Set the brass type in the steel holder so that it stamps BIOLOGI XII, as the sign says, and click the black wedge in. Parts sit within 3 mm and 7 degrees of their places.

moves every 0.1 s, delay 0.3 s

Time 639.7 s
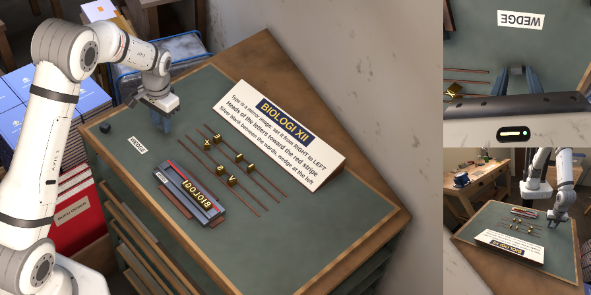C548 R460766508500600500423500564032e432648442

hold
hold
hold
hold
R500497499
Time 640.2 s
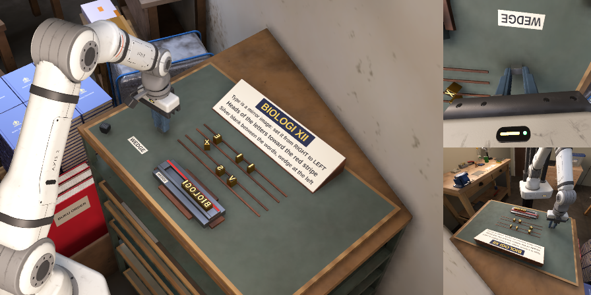C548 R460767508500600500423500563019e432648442

R500491499
R501478496500495500500
R504463490500485500500
R508461474500472500500
R514475454500458500500
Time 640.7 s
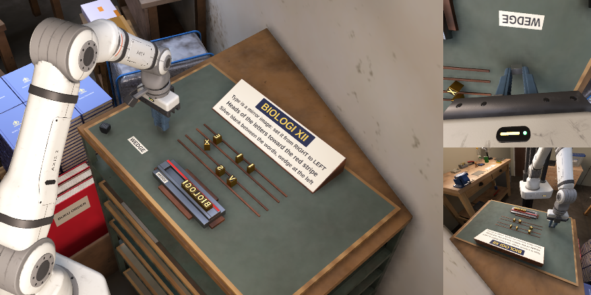C548 R460764508500600500422500563019e432648442

R518491440500450500500
R521498435500447500500
R520499434499447500500
R520499435499447499500
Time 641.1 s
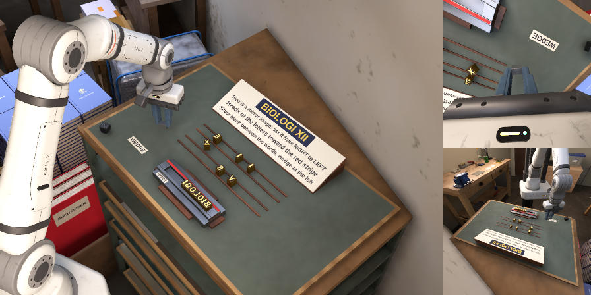C548 R464752495500600500403500523019e431639430

R518502442500455499500
R514506453500470499500
R510509469499485499500
R505509486
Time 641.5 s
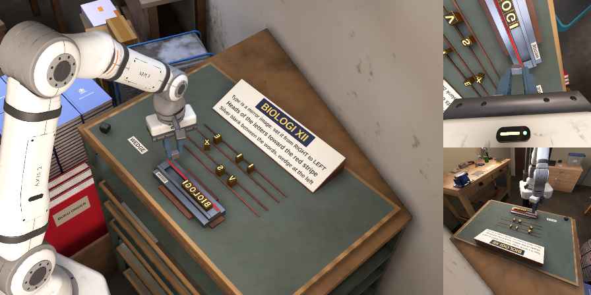C548 R472752469500600500412500452019e431632415

R501506496499499500500
R500503500
hold
hold
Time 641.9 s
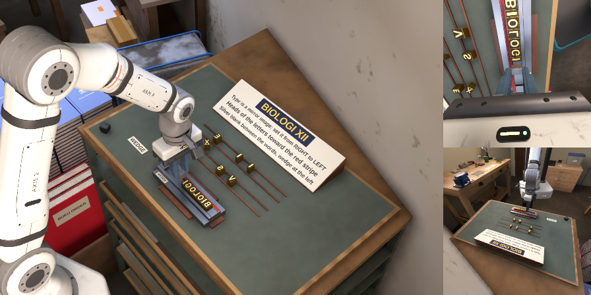C548 R476755458500600500424500435019e432630409

hold
R500503500
R501506499
R501509499
R500509500
R500508500
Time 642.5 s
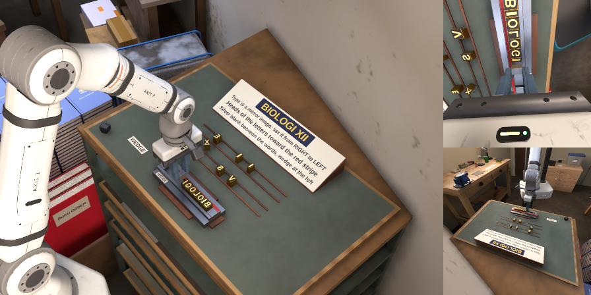C548 R476756458500600500424500435019e433630410

R500507500
R500507499
R500506499
R501504499
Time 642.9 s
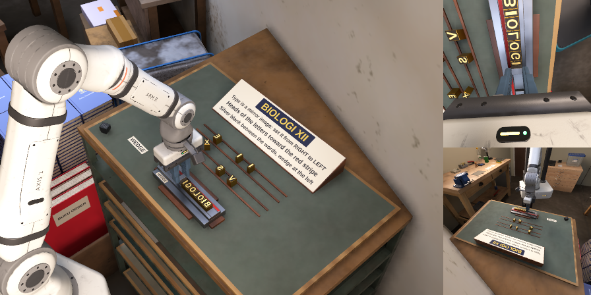C548 R476759458500600500424500435019e435632412

R501502499
R501501500
hold
R500500500
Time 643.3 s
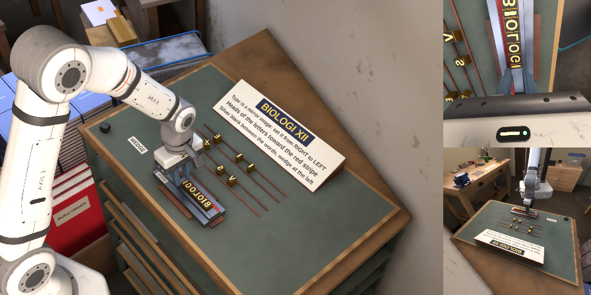C548 R476762457500600500424500435019e436632413

hold
R500500500500500500513
hold
hold
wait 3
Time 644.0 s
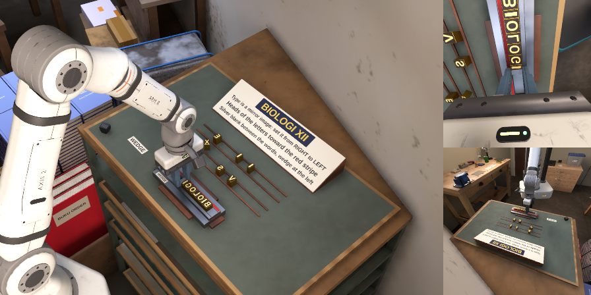C548 R476762457500600500424500435020e436633413

R500499500
R500495500
R501488502500498500500
R505480512500493500500
R510477524500485500500
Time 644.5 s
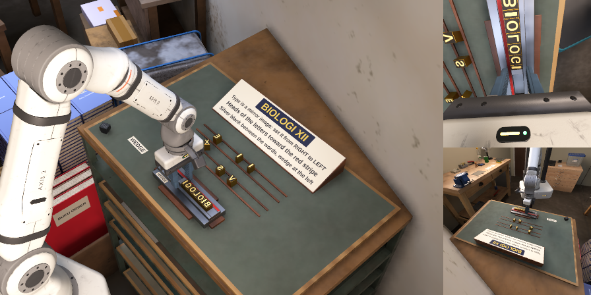C548 R476762457500600500424500435032e436633413

R516484538500473500500
R520495547500463500500
R522502552500458500500
R522504552500458500500
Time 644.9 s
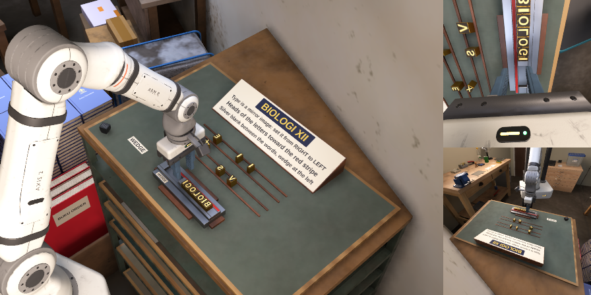C548 R478755462500600500431500428032e435632412

R519507545501465500500
R515511536501474500500
R509512521501485500500
R504510508
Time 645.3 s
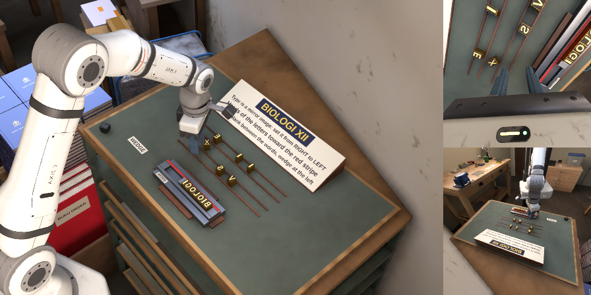C548 R487754482500600499478499402032e441640424

hold
R500502499
hold
hold
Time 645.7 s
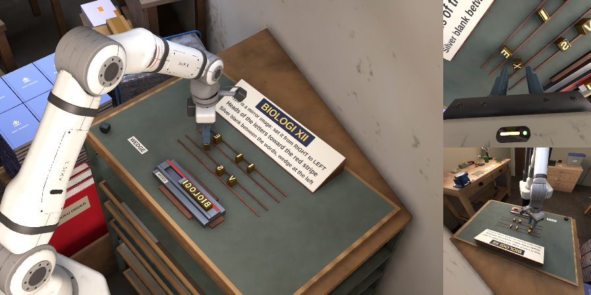C548 R491759492499600500504500400032e446646432

R499504500
R499509500
R499514500
R500515500
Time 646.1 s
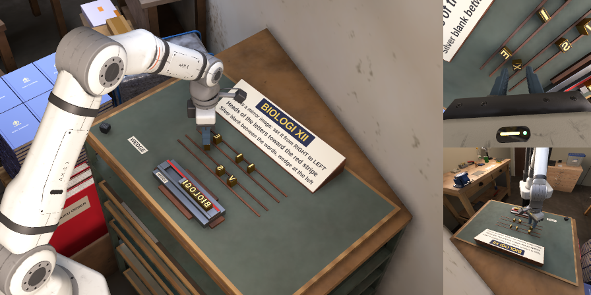C548 R491759492500600500503500400032e446646432

R500512499
R500508500
hold
R500501500
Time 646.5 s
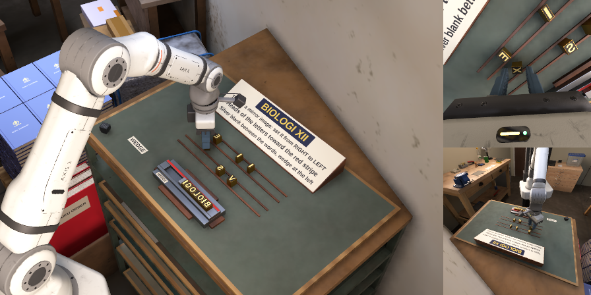C548 R491764492500600500503500400032e447648434

hold
hold
R500499500500500500468
hold
hold
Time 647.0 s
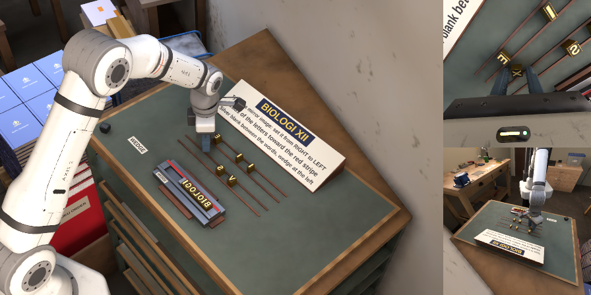C548 R491766492500600500503500400032e448649435

hold
hold
hold
R500497500
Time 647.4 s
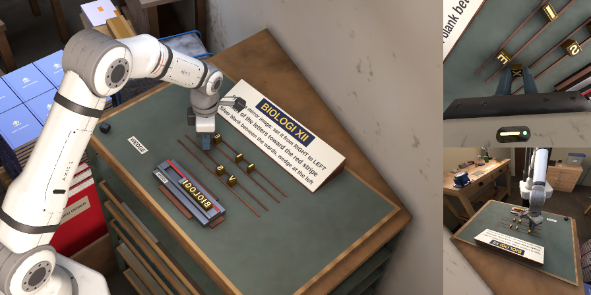C548 R491766492500600500503500400019e448649434

R500492500
R498482495500505500500
R493469487500514500500
R486466474500526500500
R478476459500537500500
R473488449499543500500
